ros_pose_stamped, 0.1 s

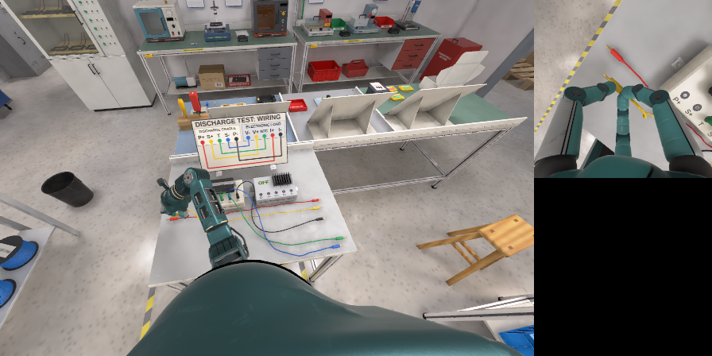R 535 235 99, 9 25 -96, 11 -96 -24, 7, tips 0 -21 153, 6 4 150, -6 4 150. Base. Camera 102 -18 791, 59 -15 -79, -25 -97 0
pose: {position: {x: 0.5354, y: 0.2349, z: 0.0990}, orientation: {x: -0.990, y: -0.047, z: -0.054, w: 0.125}}
gripper: {position: 0.0067}
thumb: {thumb_x: 0.0000, thumb_y: -0.0208, thumb_z: 0.1526}
index: {index_x: 0.0061, index_y: 0.0035, index_z: 0.1499}
middle: {middle_x: -0.0061, middle_y: 0.0035, middle_z: 0.1498}
base: {forward: 0.0000, left: 0.0000, turn_left: 0.000}

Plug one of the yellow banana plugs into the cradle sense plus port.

pose: {position: {x: 0.5383, y: 0.2223, z: 0.1057}, orientation: {x: -0.992, y: -0.084, z: -0.073, w: 0.056}}
gripper: {position: 0.0000}
thumb: {thumb_x: 0.0000, thumb_y: -0.0211, thumb_z: 0.1526}
index: {index_x: 0.0006, index_y: -0.0007, index_z: 0.1463}
middle: {middle_x: -0.0004, middle_y: -0.0005, middle_z: 0.1462}
